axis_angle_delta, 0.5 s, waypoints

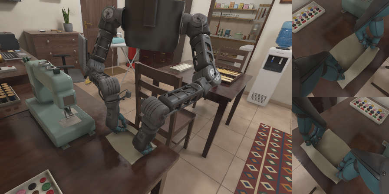R 446 -6 23, -52 32 -79, 80 -14 -59, 0, tips 16 40 124, 21 54 126, 4 53 125, -12 53 122. L 517 128 25, -55 26 -79, -57 57 59, 0, tips 16 -41 125, 22 -56 127, 4 -51 125, -12 -51 122. Camera 998 200 512, -87 -18 -47, -24 97 8

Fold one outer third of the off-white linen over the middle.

right position: 0.3 -0.5 0.4; rotation: -0.47 -0.88 0.00 13.7; gripper: 2.2; thumb: -0.1 -1.2 0.0; index: 0.0 1.2 -0.1; middle: 0.0 1.3 0.1; ring: 0.0 1.4 0.0
left position: 0.5 0.0 0.2; rotation: -0.48 -0.88 -0.03 13.7; gripper: 1.9; thumb: -0.1 1.2 -0.1; index: -0.1 -0.8 -0.2; middle: 0.0 -1.3 0.0; ring: 0.0 -1.3 0.0
